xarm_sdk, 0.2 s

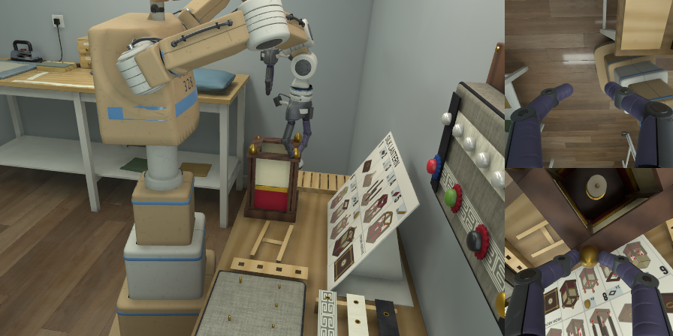R 404 -179 226, -1 1 -100, 74 67 0, 18, tips 0 -17 146, 0 17 146. L 360 248 284, 0 1 -100, -19 -98 -1, 37, tips 0 27 146, 0 -26 146. Base. Camera 227 -1212 668, 5 90 -43, 100 -4 3
right.set_servo_cartesian([404.2, -179.1, 225.7, -179.8, -0.6, 132.4])
right.set_gripper_position(122)
right.move_thumb(0.0, -17.4, 145.7)
right.move_index(0.0, 17.3, 146.0)
left.set_servo_cartesian([360.1, 248.1, 284.2, -179.7, 0.3, -11.1])
left.set_gripper_position(246)
left.move_thumb(0.0, 26.6, 145.5)
left.move_index(0.0, -26.5, 146.5)
base.move(0.0, 0.0, 0.0)

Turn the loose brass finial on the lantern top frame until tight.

right.set_servo_cartesian([404.5, -179.2, 226.6, -179.7, -0.6, 103.4])
right.set_gripper_position(31)
right.move_thumb(0.0, -16.4, 145.7)
right.move_index(0.0, 17.2, 147.0)
left.set_servo_cartesian([359.9, 248.6, 284.3, -179.7, 0.3, -11.1])
left.set_gripper_position(249)
left.move_thumb(0.0, 26.7, 145.5)
left.move_index(0.0, -26.3, 146.5)
base.move(0.1, 0.0, 0.0)
